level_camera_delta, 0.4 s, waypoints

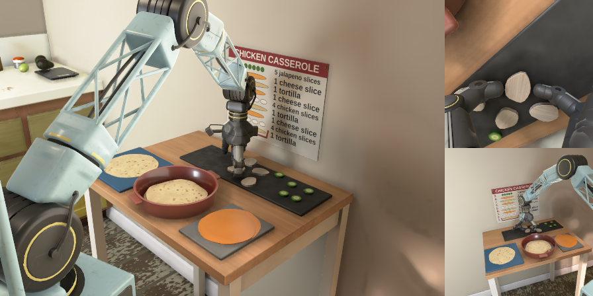R 56 622 1251, 0 100 -1, -6 1 100, 47, tips 0 -37 158, 30 125 157, 0 34 160, -30 124 157. Base. Camera 1496, 1 40 92, 100 -2 0

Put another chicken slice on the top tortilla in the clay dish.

R500499500500500500490t500504500i500500499m500496501r500500500 B500500500
